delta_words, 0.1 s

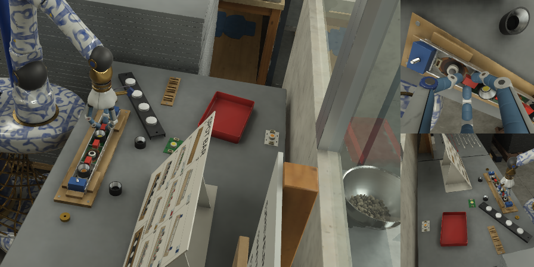R -217 1061 1241, 1 100 0, -14 0 -99, 18, tips 0 -18 145, 15 8 145, -14 8 144. Base. Camera 1110, 6 65 76, 100 -10 0

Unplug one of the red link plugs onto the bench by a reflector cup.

R right 0 open 8t500498502i503502501m496503502 B500500500
